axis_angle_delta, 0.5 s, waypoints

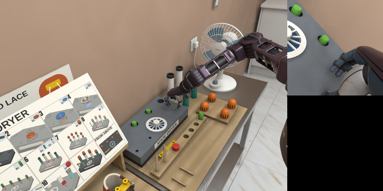R 506 -344 117, 3 -1 -100, 98 -21 3, 36, tips 13 14 105, 20 63 105, 5 64 105, -9 34 55, -18 34 49. Base. Camera 322 514 794, 30 -77 -57, -95 -31 -8

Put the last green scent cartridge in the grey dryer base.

position: -12.6 -2.9 -1.1; rotation: 0.14 0.56 0.82 3.3; gripper: 3.7; thumb: 0.0 0.0 0.0; index: 0.0 0.0 0.0; middle: 0.0 0.0 0.0; ring: 0.0 0.0 0.0; little: 0.0 0.0 -0.1
base: 0.0 0.0 0.0
